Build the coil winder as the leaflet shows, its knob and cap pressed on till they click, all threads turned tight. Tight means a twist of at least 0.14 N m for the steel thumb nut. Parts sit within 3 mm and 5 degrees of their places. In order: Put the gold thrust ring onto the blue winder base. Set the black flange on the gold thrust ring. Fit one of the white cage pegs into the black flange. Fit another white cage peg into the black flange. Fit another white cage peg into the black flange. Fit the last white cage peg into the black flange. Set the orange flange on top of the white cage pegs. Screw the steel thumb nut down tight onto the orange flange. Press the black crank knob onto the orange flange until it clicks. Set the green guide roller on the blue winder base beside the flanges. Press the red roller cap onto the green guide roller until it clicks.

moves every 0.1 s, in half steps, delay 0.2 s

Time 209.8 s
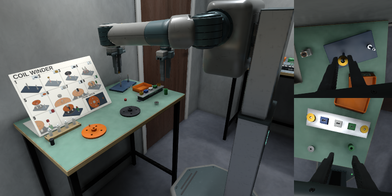C525 R523601528500600500559500581048e554543605 L447601567500600500558500581025e457529482

L521516484
L514520491
L507522496499500499500
L501526499
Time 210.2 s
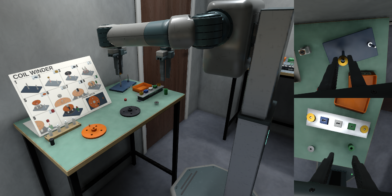C525 R523601528500600500559500581048e554543605 L450603565499600500558500581025e457529480

L501524499
L501520499
L504512498
hold
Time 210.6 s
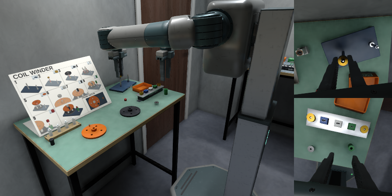C525 R523601528500600500559500581048e554543605 L450608565500600499558500582025e457532480

hold
L501498499
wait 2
L501522499
L501550499
